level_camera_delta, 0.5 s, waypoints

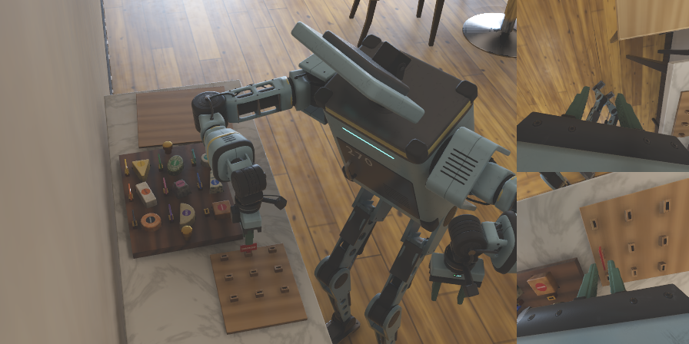R -14 1353 1203, -1 100 0, 22 0 -98, 19. L 450 1259 939, 0 100 0, -99 0 16, 48. Base. Camera 1441, 1 68 73, 100 -1 0

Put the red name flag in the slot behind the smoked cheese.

R500540501500501500500 L500500500 B500500500
